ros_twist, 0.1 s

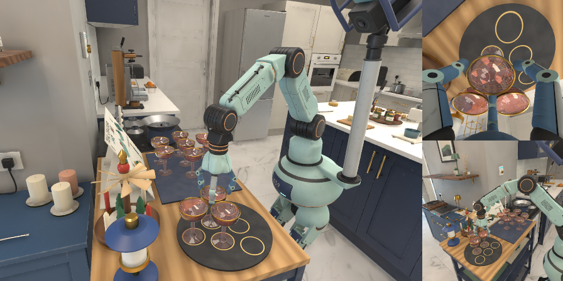R 509 206 125, 1 1 -100, -49 87 0, 86, tips 0 -55 146, 43 24 147, -42 24 147. Base. Camera 792 816 585, -36 -85 -38, -93 37 6

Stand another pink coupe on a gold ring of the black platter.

twist: {linear: {x: 0.000, y: 0.000, z: 0.080}, angular: {x: 0.00, y: 0.00, z: 0.00}}
gripper: {position: 0.086}
thumb: {thumb_x: 0.000, thumb_y: 0.000, thumb_z: 0.000}
index: {index_x: 0.000, index_y: 0.000, index_z: 0.000}
middle: {middle_x: 0.000, middle_y: 0.000, middle_z: 0.000}
cmd_vel: {linear: {x: 0.000, y: 0.000}, angular: {z: 0.00}}
